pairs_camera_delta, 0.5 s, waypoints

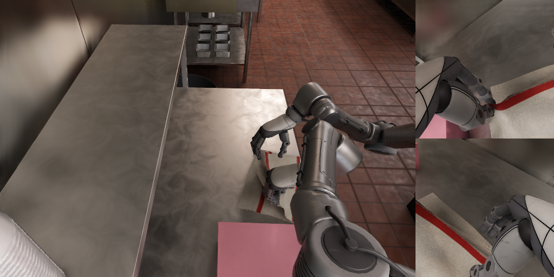R 212 55 965, 0 84 54, -100 -1 1, 56, tips 13 15 134, 25 87 135, 6 87 135, -11 87 132. L 200 160 826, -1 67 74, 100 4 -3, 0, tips 18 -46 133, 26 -58 135, 3 -54 134, -11 -51 131. Camera 787, 0 -71 -71

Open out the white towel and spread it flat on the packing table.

R: position x=-6 y=+39 z=-35 rotation rx=-12.1 ry=-1.0 rz=-1.3 grip=+1 thumb thumb_x=+0 thumb_y=+0 thumb_z=+0 index index_x=+0 index_y=-1 index_z=+0 middle middle_x=+0 middle_y=-1 middle_z=+0 ring ring_x=+0 ring_y=+0 ring_z=+0 | L: position x=+0 y=+0 z=+0 rotation rx=+8.8 ry=+0.2 rz=-0.8 thumb thumb_x=+5 thumb_y=-39 thumb_z=-24 index index_x=-6 index_y=+26 index_z=-13 middle middle_x=+2 middle_y=+10 middle_z=-6 ring ring_x=+0 ring_y=-2 ring_z=+0
